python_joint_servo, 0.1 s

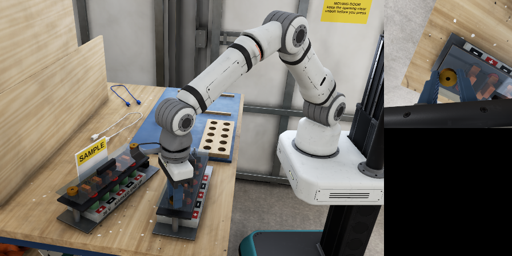R joints -38 40 77 0 62 -164, 559 389 112, 0 0 -100, 37 -93 0, 27. Torso joints 441. Camera 550 1066 667, -4 -88 -47, -100 3 2
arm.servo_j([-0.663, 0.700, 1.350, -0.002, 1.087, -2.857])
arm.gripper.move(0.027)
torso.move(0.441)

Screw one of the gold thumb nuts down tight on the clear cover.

arm.servo_j([-0.663, 0.700, 1.348, -0.003, 1.090, -2.559])
arm.gripper.move(0.000)
